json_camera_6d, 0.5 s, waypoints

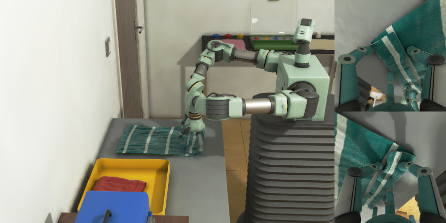R 137 95 2187, 3 89 45, 99 4 -14, 43, tips 0 -29 147, 26 15 146, -26 15 146. L 130 161 2053, 2 90 44, -99 -4 14, 85, tips 0 51 147, 44 -25 147, -44 -25 147. Base. Camera 1891, -2 -89 -45
{"right": {"position": [0.137, 0.095, 2.187], "rotation": [0.147, -0.446, 0.883, 0.989, 0.040, -0.144], "gripper": 0.043, "thumb": [0.000, -0.029, 0.147], "index": [0.026, 0.015, 0.146], "middle": [-0.026, 0.015, 0.146]}, "left": {"position": [0.130, 0.161, 2.053], "rotation": [-0.143, 0.443, -0.885, -0.990, -0.044, 0.138], "gripper": 0.085, "thumb": [0.000, 0.051, 0.147], "index": [0.044, -0.025, 0.147], "middle": [-0.044, -0.025, 0.147]}, "base": [0.000, 0.000, 0.000]}

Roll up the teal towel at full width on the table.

{"right": {"position": [0.137, 0.092, 2.187], "rotation": [0.147, -0.446, 0.883, 0.989, 0.040, -0.144], "gripper": 0.054, "thumb": [0.000, -0.038, 0.147], "index": [0.033, 0.019, 0.146], "middle": [-0.033, 0.019, 0.146]}, "left": {"position": [0.131, 0.164, 2.055], "rotation": [-0.143, 0.443, -0.885, -0.989, -0.044, 0.138], "gripper": 0.086, "thumb": [0.000, 0.050, 0.147], "index": [0.044, -0.025, 0.147], "middle": [-0.044, -0.025, 0.147]}, "base": [0.000, 0.000, 0.000]}
